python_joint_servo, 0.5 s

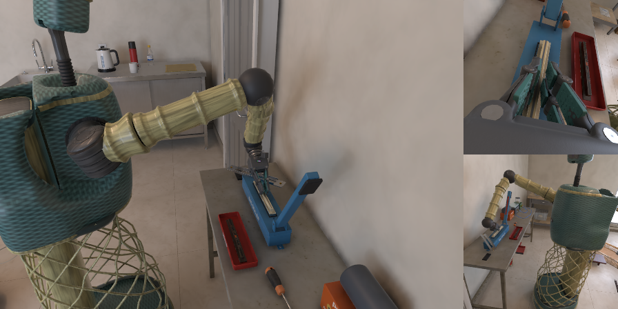R joints 112 18 35 101 -79 -96 -5, 674 -257 122, -22 -78 -59, -95 30 -3, 11. Torso joints 695. Base. Camera 15 -1159 884, 43 77 -47, 87 -49 0
arm.servo_j([1.961, 0.306, 0.620, 1.756, -1.372, -1.672, -0.088])
arm.gripper.move(0.011)
torso.move(0.695)
base.move(0.000, 0.000, 0.000)

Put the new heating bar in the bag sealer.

arm.servo_j([1.958, 0.305, 0.618, 1.763, -1.384, -1.647, -0.060])
arm.gripper.move(0.000)
